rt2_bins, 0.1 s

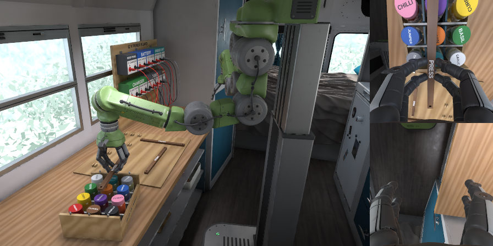R 150 -595 169, 0 0 -100, 100 2 0, 126, tips 18 -74 147, 18 74 147, -18 74 147, -18 -74 147. L 537 273 137, 0 -1 -100, 100 2 0, 11, tips 18 13 146, 18 -14 146, -18 -14 146, -18 13 146. Base. Camera 169 1059 634, 13 -92 -37, -99 -14 0

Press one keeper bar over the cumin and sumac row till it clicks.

0 128 128 128 128 128 128 0 128 128 128 128 128 128 128 128 128 128 128 128 129 145 127 129 128 130 255 128 128 128 128 128 128 128 128 128 128 128 128 128 128 128
